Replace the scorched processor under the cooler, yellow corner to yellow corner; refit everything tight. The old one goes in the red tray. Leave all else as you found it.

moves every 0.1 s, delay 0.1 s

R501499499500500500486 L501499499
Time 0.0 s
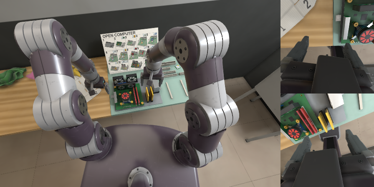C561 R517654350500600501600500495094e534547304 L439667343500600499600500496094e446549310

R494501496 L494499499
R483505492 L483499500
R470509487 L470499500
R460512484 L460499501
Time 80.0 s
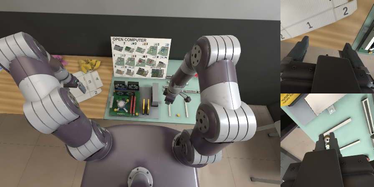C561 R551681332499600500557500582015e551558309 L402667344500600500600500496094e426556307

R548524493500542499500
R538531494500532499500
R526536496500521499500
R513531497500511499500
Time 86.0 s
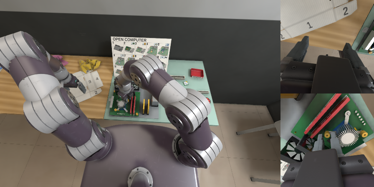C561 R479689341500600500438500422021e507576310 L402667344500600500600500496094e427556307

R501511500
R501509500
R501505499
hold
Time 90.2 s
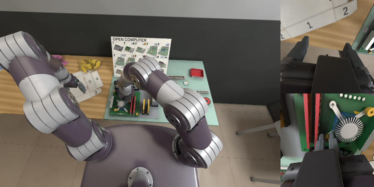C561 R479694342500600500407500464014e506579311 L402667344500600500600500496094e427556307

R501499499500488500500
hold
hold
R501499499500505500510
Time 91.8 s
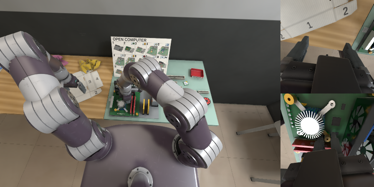C561 R479694342500600500496500600021e506580311 L402667344500600500600500496094e427556307

R501499499500557500500
R501499499500556500500
R500499499500556500500
R500499499500557499500
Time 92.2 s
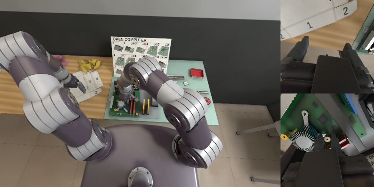C561 R479694342500600500564500577021e506579311 L402667344500600500600500496094e427556307

R501499499500556499500
R501499499500556500500
R501500499501556500500
R501500499501557500500
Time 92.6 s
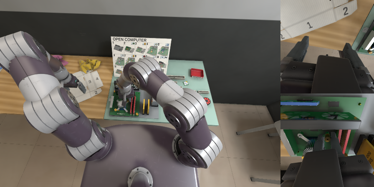C561 R479694342500600500600500504021e506580311 L402667344500600500600500496094e427556307

R501499499500557500500
R501499499500556500500
R501499499501556500500
R501499499501556500500
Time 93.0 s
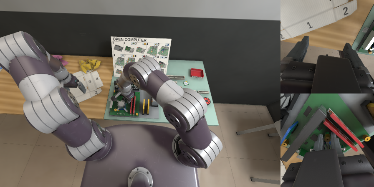C561 R479694342500600500570500429021e506580311 L402667344500600500600500496094e427556307

R501499499500557500500
R501499499500557500500
R501499499501556500500
R501499499501556500500
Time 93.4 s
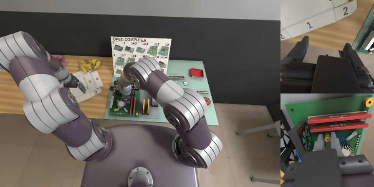C561 R479694342500600500493500400021e506580311 L402667344500600500600500496094e427556307

R501499499500552500479
R501499499500529500500
R501499499500500500500
R501499499500472500500
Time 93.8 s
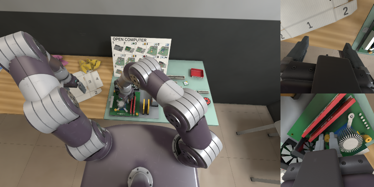C561 R479694342500600500442500419015e506580311 L402667344500600500600500496094e427556307

R501499499500453500500
R501499499500445500500
R501499499500444500500
R501499499500444501500
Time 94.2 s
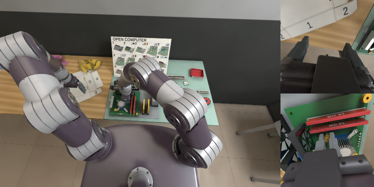C561 R479694342500600500505500400015e506580311 L402667344500600500600500496094e427556307

R501499499500444501500
R501499499500443500500
R501499499500443500500
R501499499499444500500
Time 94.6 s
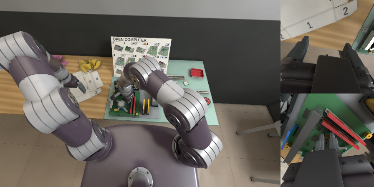C561 R479694342500600500584500446015e506579311 L402667344500600500600500496094e427556307

R501499499499444500500
R501499499500443500500
R501499499500443500500
R501499499500444500500
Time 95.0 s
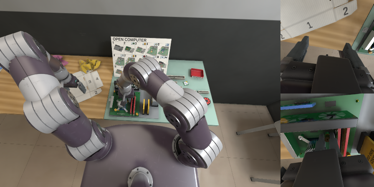C561 R479694342500600500599500516015e506579311 L402667344500600500600500496094e427556307

R501499499500444500500
R501499499500444500500
R501499499500443500500
R501499499500443500500
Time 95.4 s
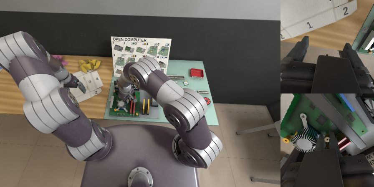C561 R479694342500600500545500589015e506579311 L402667344500600500600500496094e427556307

R501500499499444500500
R501500499499444500500
R501500499500443500500
R501500499500443500500
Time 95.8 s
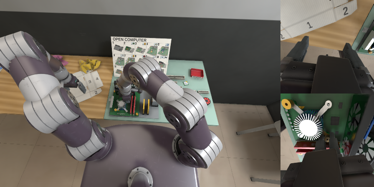C561 R479694342500600500464500593015e506580311 L402667344500600500600500496094e427556308

R501500499500444500500
R501500499499444500500
R501500499499444500500
R501500499499444500500
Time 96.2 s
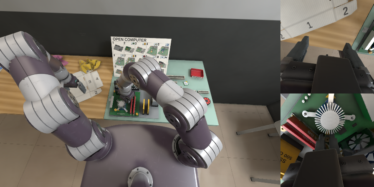C561 R479694342500600500411500546015e506579311 L402667344500600500600500496094e427556308

R501500499500443501500
R501500499500443501500
R501500499500447500500
R501500499500467500500
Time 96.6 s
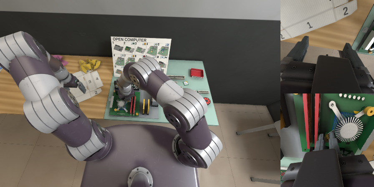C561 R479694342500600500406500465015e506579311 L402667344500600500600500496094e427556307

R501500499500488500500
hold
hold
R501500499500505500510
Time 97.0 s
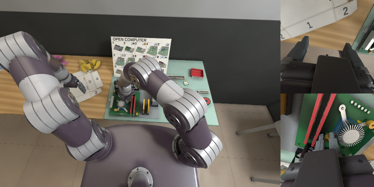C561 R479694342500600500415500447015e506579311 L402667344500600500600500496094e427556307

R501500499500513500506
R501500499500530500500
R502499499500547500500
R501499499500555500500
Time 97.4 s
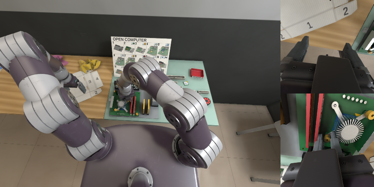C561 R479694341500600500401500485021e506579311 L402667344500600500600500496094e427556307

R501499499500557500500
R501499499500557500500
R501499499501556499500
R501499499500556499500
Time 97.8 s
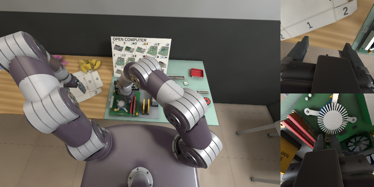C561 R479694342500600500417500556021e506579311 L402667344500600500600500496094e427556307

R500499499500557500500
R501499499500557500500
R501499499501556500500
R501499499501556500500
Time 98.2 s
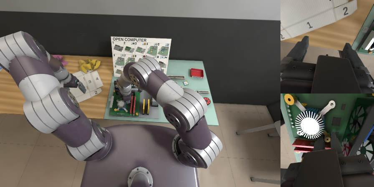C561 R479694341500600500486500599021e506579311 L402667344500600500600500496094e427556307

R501499499500556500500
R501499499500557500500
R501499499500557500500
R501500499500556500500
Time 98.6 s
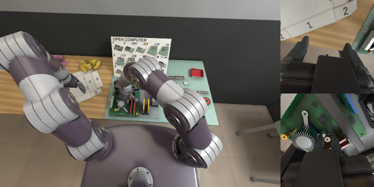C561 R479694342500600500564500577021e506579311 L402667344500600500600500496094e427556307

R501499499500556500500
R500499499500557500500
R500499499500557500500
R501499499500556500500
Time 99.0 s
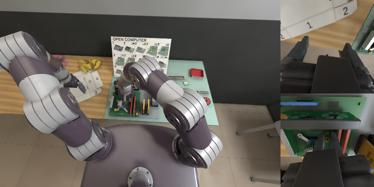C561 R479694342500600500600500493021e506580311 L402667344500600500600500496094e427556307

R501499499501556500500
R501499499501556500500
R501499499500557500500
R501499499500557500500
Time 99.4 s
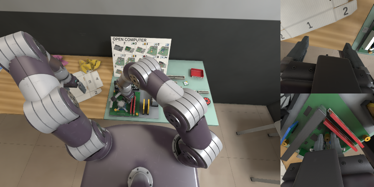C561 R479694342500600500562500421021e506579311 L402667344500600500600500496094e427556307

R501500499500556500500
R501500499500556500500
R501499499501556500500
R501499499501556500500
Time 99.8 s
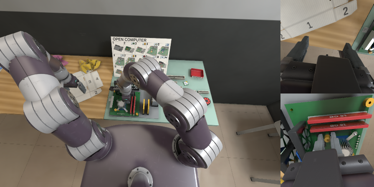C561 R479694342500600500494500400021e506580311 L402667344500600500600500496094e427556307

R501499499500552500479
R501499499500529500500
R501499499500501500500
R501499499500472500500
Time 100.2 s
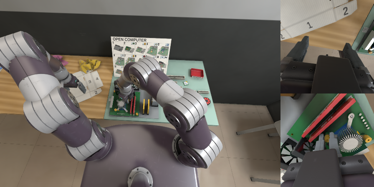C561 R479694341500600500444500417014e506579311 L402667344500600500600500496094e427556307

R501499499500453500500
R501499499500445500500
R501499499500444500500
R500499499500443500500
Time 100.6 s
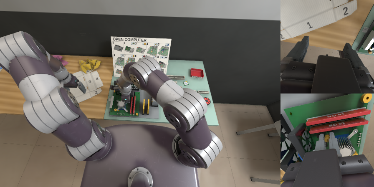C561 R479694342500600500505500400014e506579311 L402667344500600500600500496094e427556307

R500499499500443500500
R501499499499443500500
R501499499499444500500
R501499499499444500500
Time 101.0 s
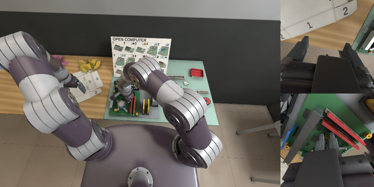C561 R479694342500600500584500446014e506580311 L402667344500600500600500496094e427556307

R501499499500444500500
R501499499500444501500
R501499498500443500500
R501499499500443500500
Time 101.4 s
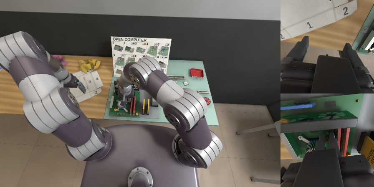C561 R479694342500600500599500515014e506579311 L402667344500600500600500496094e427556307

R501499499500444500500
R501499499500444500500
R501499499500443500500
R501499499500443500500
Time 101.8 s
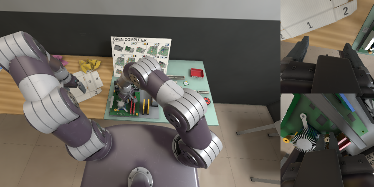C561 R479694342500600500545500589014e506579311 L402667344500600500600500496094e427556307

R501499499500444500500
R501499499500444500500
R501499499500443500500
R501499499500444500500
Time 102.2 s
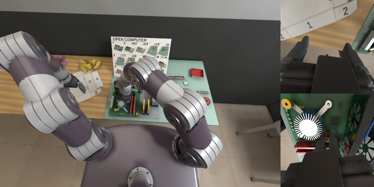C561 R479694342500600500474500597014e506579311 L402667344500600500600500496094e427556307

R501499499500444500500
R501499499500444500500
R501499499500443500500
R501499499499443500500
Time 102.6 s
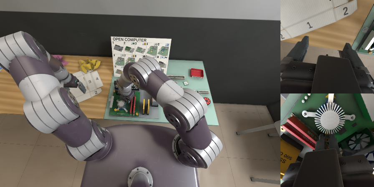C561 R479694342500600500407500536014e506579311 L402667344500600500600500496094e427556307

R501499499499443500500
R501499499500444500500
R501500499500448501500
R501500499500467501500
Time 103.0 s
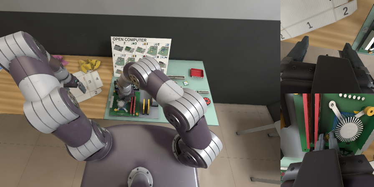C561 R479694342500600500410500457014e506579311 L402667344500600500600500496094e427556307

R501500499500488500500
R501500499500498500500
hold
hold
R501500499500505500510
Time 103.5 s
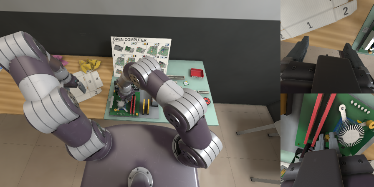C561 R479694342500600500415500447014e506579311 L402667344500600500600500496094e427556307

R501500499500513500507
R501499499501530500500
R501499499501547500500
R501499499500555500500
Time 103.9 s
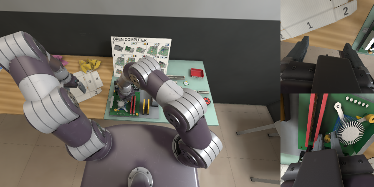C561 R479694341500600500406500467021e506579311 L402667344500600500600500496094e427556307

R501499499500556500500
R501499499500556500500
R501499499500556500500
R501499499500557500500
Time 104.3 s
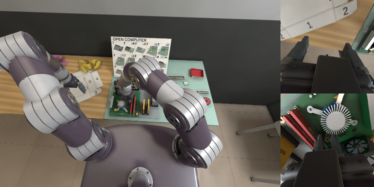C561 R479694341500600500417500556021e506579311 L402667344500600500600500496094e427556307

R501499499501557499500
R501499499500556499500
R500499499500556500500
R501499499500556500500
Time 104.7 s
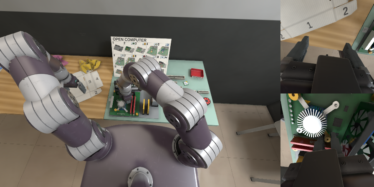C561 R479694341500600500475500597021e506579311 L402667344500600500600500496094e427556307

R501499499500557500500
R501499499500557500500
R501499499501556500500
R501499499501556500500
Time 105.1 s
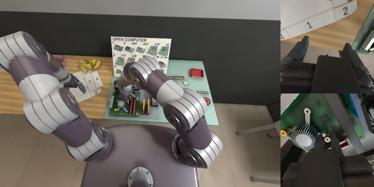C561 R479694342500600500564500577021e506579311 L402667344500600500600500496094e427556307

R501500499500556500500
R501500499500557500500
R501499499500557500500
R500499499500556500500
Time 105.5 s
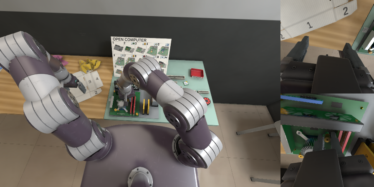C561 R479694342500600500600500504021e506579311 L402667344500600500600500496094e427556307

R501499499500556500500
R501499499500557500500
R501499499501557500500
R501499499501556500500
